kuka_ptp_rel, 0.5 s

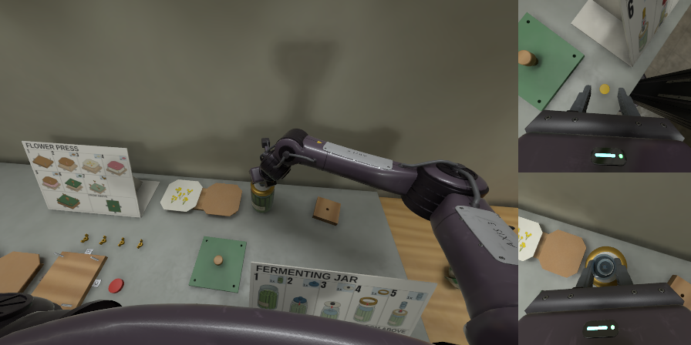R joints 74 18 -88 86 -60 -34 -56, 567 40 1031, 45 20 -87, 39 -92 0, 35. L joints 28 74 -124 136 26 -35 -161, 127 137 910, 22 -38 -90, -86 -50 0, 50. Torso joints 887. Base. Head 6 50. Camera 133 10 1592, 63 6 -77, 10 -100 0

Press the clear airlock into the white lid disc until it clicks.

R: PTP_REL {A1 -0.04, A2 0.06, A3 -0.02, A4 0.14, A5 0.02, A6 -0.09, A7 0.05}
R: GRIP(0.0)
L: PTP_REL {A1 -0.34, A2 -2.85, A3 0.70, A4 -2.54, A5 -0.09, A6 -0.49, A7 1.51}
